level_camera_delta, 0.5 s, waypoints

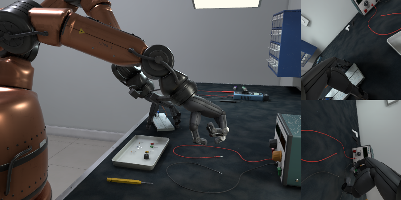R 132 244 571, 11 92 -37, 97 -1 26, 8, tips 15 25 90, 15 54 92, 5 36 62, -8 34 55. L 38 290 841, 1 100 -1, -99 1 -16, 81, tips 13 7 104, 18 -86 105, 3 -86 105, -11 -87 102. Camera 301, 0 24 97, 100 1 0

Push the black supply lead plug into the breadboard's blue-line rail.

R501501500t500501500i500500501m500500500r500500500 L500499500500500501480t500487500i500510500m500511500r500511500
